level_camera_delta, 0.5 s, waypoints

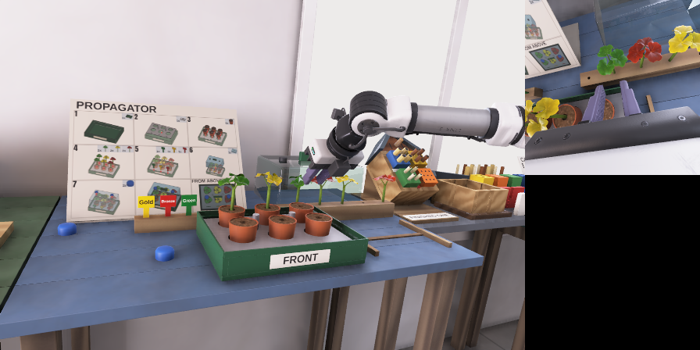R 134 171 792, -27 71 65, 93 1 38, 26. Base. Camera 301, 2 21 98, 100 -8 0

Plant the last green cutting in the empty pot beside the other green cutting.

R487555536500500500500
